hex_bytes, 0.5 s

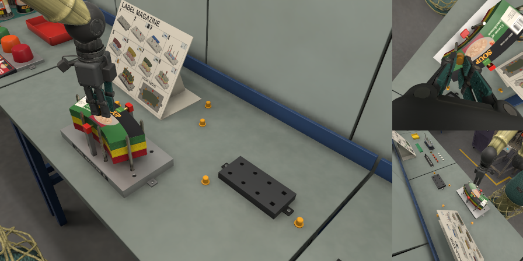R -239 561 739, 0 100 0, 28 0 96, 15. Base. Camera 784, 0 65 76, 100 -1 0

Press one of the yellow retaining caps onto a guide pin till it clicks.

85179095C800800800EF7800800800
